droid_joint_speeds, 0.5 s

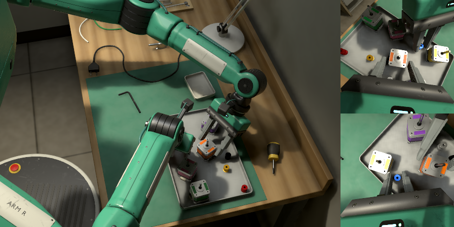R joints 69 29 -88 100 -111 60 2, 574 -5 21, 15 39 -91, 94 -34 0, 25. L joints 71 7 -76 46 102 -92 -102, 668 -9 39, -43 -38 -82, -66 75 0, 57. Torso joints 622. Base. Camera 568 -699 1087, -1 60 -80, 100 4 1

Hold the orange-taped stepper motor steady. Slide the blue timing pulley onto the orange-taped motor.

[0.01, 0.00, 0.01, 0.00, 0.01, 0.01, 0.02, 0.91, 0.00, 0.00, 0.00, 0.00, 0.00, 0.00, 0.00, 0.67, 0.000, 0.000, 0.000, 0.000]
